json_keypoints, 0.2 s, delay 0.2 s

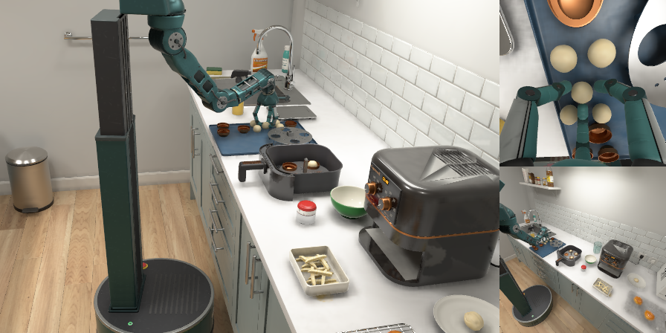R 487 351 32, -1 0 -100, -39 -92 0, 40, tips 0 -28 152, 25 14 152, -24 14 153. Base. Camera 255 -1823 878, 7 90 -44, 100 -5 5
{"arm": {"points": [487.7, 351.2, 152.2, 498.7, 378.5, 32.1, 475.2, 323.5, 32.3], "thumb": [0.0, -28.1, 152.2], "index": [24.8, 14.3, 152.5], "middle": [-24.2, 14.0, 152.7]}, "base": [0.0, 0.0, 0.000]}

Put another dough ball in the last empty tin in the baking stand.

{"arm": {"points": [487.4, 351.6, 149.2, 498.7, 379.2, 29.2, 475.2, 324.2, 29.2], "thumb": [0.0, -28.0, 152.2], "index": [25.1, 13.9, 152.4], "middle": [-23.9, 14.4, 152.7]}, "base": [0.1, 0.0, 0.000]}
